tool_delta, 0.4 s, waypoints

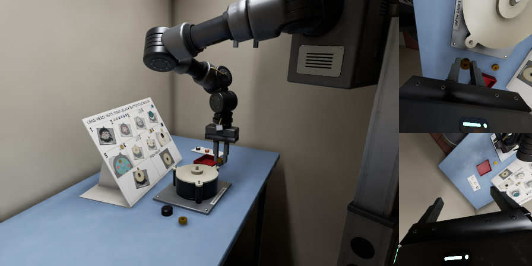R 184 -9 1179, 0 100 0, -76 0 -65, 110. L 86 387 958, 0 100 0, -91 0 41, 23. Base. Camera 479, 1 29 96, 100 -2 0

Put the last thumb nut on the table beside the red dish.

R500501500500500500500 L446500550499500596477 B500500500
